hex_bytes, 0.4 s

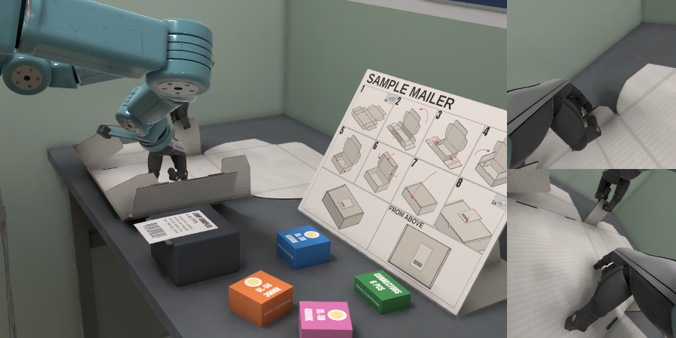R -171 520 1247, 0 100 0, 45 0 89, 73, tips 17 -13 122, 15 106 123, 6 44 75. L -157 466 1475, 26 96 -8, 33 -17 -93, 0, tips 16 -36 104, 20 -51 106, 6 -44 64. Base. Camera 533, 0 36 93, 100 0 0

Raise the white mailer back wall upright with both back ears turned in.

80080080080080080066280080080080080080080080080073282B76981384C789FFF7F97DB7F68038217F28007EB7EF8047FF7FE
